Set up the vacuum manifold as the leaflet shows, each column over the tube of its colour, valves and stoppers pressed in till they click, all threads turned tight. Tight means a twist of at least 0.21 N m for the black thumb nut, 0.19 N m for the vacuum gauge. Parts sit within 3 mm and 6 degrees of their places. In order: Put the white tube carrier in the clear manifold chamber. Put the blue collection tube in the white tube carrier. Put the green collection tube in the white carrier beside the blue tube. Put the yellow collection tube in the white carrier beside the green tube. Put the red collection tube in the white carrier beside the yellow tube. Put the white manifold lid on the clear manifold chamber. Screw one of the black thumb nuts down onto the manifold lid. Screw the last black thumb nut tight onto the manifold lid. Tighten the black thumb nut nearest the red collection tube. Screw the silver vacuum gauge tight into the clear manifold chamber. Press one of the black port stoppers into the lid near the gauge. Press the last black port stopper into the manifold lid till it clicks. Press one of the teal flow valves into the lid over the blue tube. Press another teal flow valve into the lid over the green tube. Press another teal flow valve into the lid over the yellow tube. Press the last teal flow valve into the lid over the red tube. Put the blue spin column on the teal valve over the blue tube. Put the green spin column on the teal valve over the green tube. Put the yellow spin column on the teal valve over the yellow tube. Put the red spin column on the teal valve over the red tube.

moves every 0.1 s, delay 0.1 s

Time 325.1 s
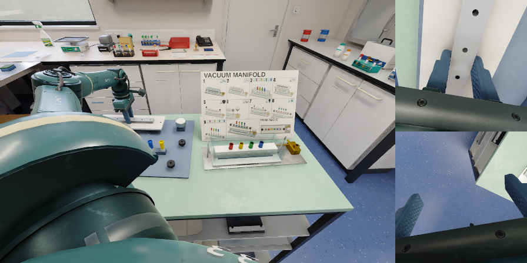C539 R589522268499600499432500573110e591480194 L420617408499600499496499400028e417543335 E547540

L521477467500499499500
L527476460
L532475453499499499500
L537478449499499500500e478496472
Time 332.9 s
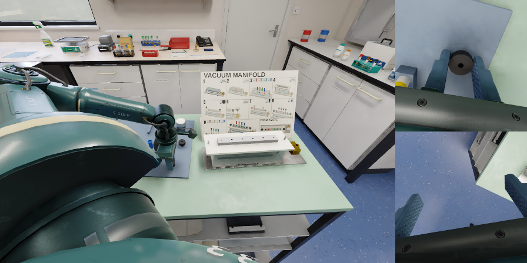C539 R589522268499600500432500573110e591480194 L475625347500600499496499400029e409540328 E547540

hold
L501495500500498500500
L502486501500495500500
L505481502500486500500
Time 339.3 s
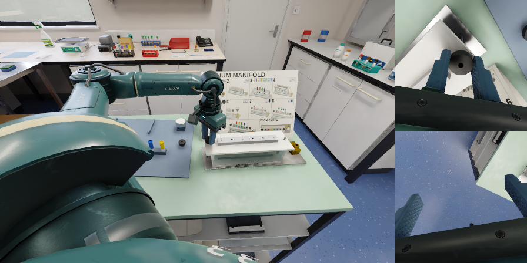C539 R589522268499600500432500573110e591480194 L510605359500600499445501584029e436546346 E547540

L500502500500511501500
hold
hold
L500502500500493500510
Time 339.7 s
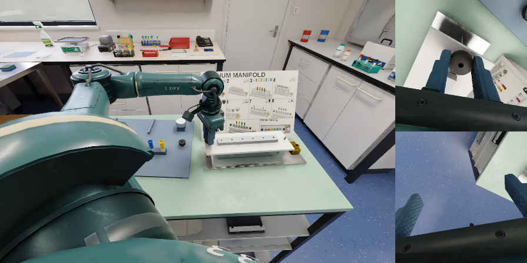C539 R589522268499600500432500573110e591480194 L510605360500600499461501592029e436546346 E547540

L500502500500484500509
L500501501500469500500
L500499500500454500500e502497501
L500499500500447500500
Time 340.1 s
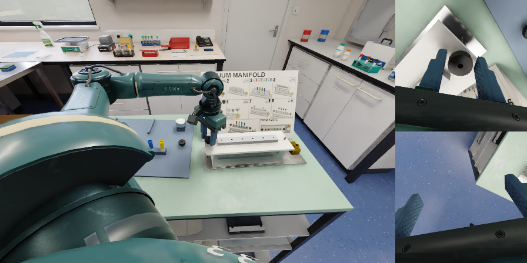C539 R589522268499600500432500573110e591480194 L510605359500600499424500565038e436545346 E547540

L500499500500447500500
L499500500500446500500
L500500500500445500500
L500500500500446500500
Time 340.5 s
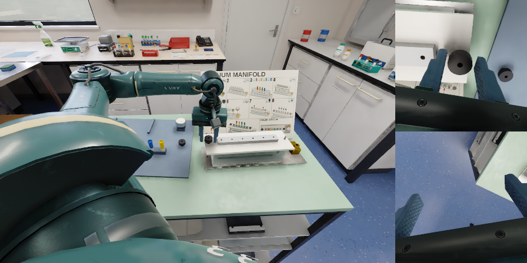C539 R589522268499600500432500573110e590480194 L510605360500600500401500488038e436545346 E547540

L500500500500446500500
L500500500500446500500
L500500500500445500500e499498500
L500500500500446500500
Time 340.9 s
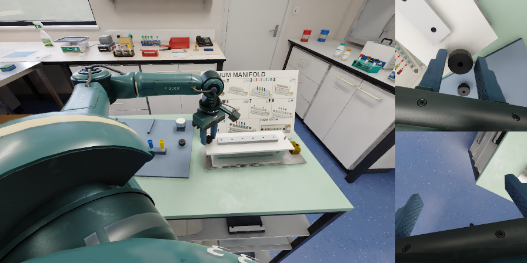C539 R589522268499600500432500573110e590480194 L510605359500600500434500425038e436546346 E547540

L500500500500447500500
L500500500500446500500
L500500500500445500500
L500500500500446500500
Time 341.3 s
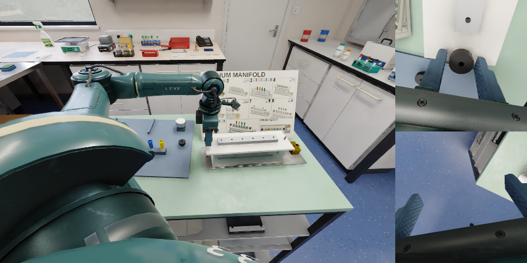C539 R589522268499600500432500573110e591480194 L510605359500600499520499402038e436546346 E547540

L500500500500446500500e499498500
L500500500500446500500
L500500500500446500500
L500500500500445500500
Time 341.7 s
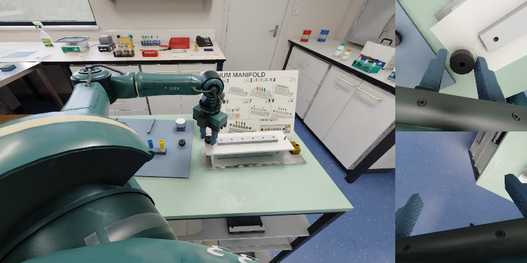C539 R589522268499600500432500573110e591480194 L510605360500600499586500448038e436546346 E547540

L500500500501446500500
L500500500500446500500
L500500500500446500500e499498500
L500500500500446500500
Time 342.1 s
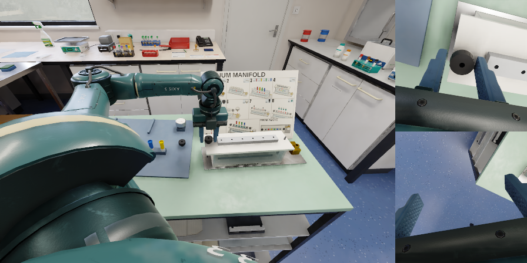C539 R589522268499600500432500573110e591480194 L510605360500600500596500528038e436546346 E547540

L500499500500446500500
L500500500500446500500
L500500500500450500500
L500500500500469500500
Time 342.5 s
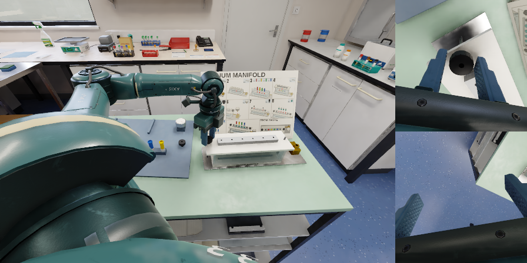C539 R589522268499600500432500573110e591480194 L510605360500600500554500584038e436547346 E547540

hold
hold
hold
L500500500500500500462
hold
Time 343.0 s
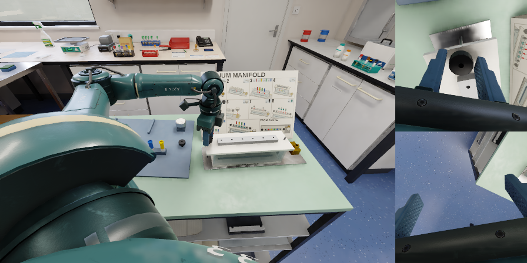C539 R589522268499600500432500573110e591480194 L510605360500600500538500593038e436547346 E547540

hold
hold
hold
hold
L500500500500513500500
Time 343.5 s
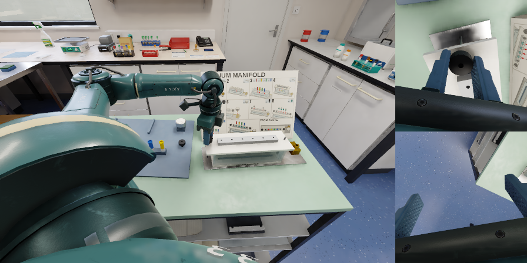C539 R589522268499600500432500573110e591480194 L510605360500600500538500593029e436547346 E547540

L500500500500535500500
L500500500500548500500e502496501
L500500499500551500500
L500500499500551500500
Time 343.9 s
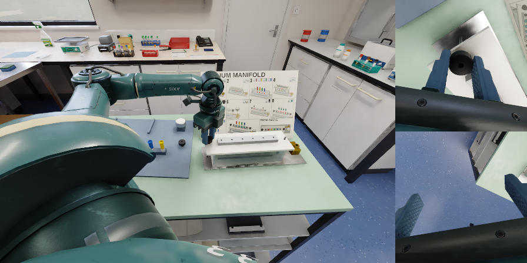C539 R589522268499600500432500573110e591480194 L510605360500600500580500560029e436546346 E547540

L500500499500551501500
L500500499500551501500
L500500499500551500500
L500500499500551500500
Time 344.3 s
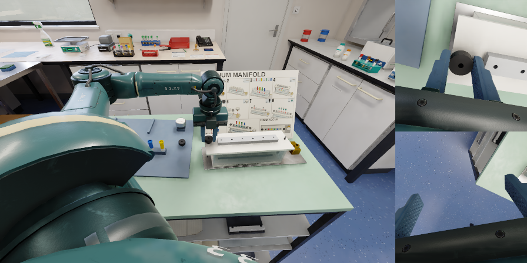C539 R589522268499600500432500573110e590480194 L510605360500600500599500486029e436546346 E547540

L500500499500551501500
L499500499500550501500
L499500499500551501500e499498500
L499500499500551501500
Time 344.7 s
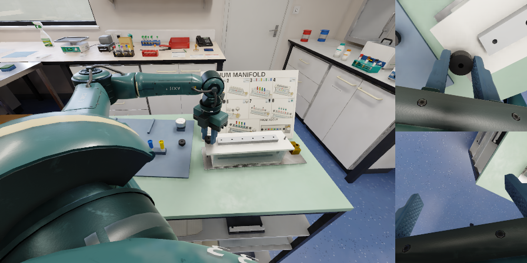C539 R589522268499600500432500573110e590480194 L511605360500600500568499427029e436546346 E547540

L499500499500551501500
L499500499500551500500
L499500499501550500500
L499500500501551500500
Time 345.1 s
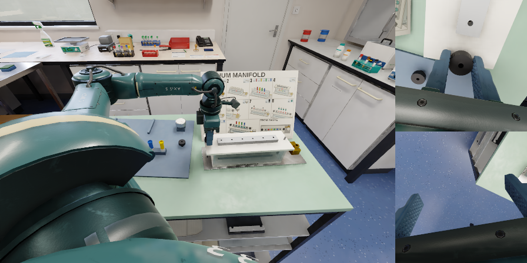C539 R589522268499600500432500573110e591480194 L511605359500600499487499401029e436547346 E547540

L499500500500552500500e499498500
L499500500501551501500
L499500500501550500500
L499500500500551500500
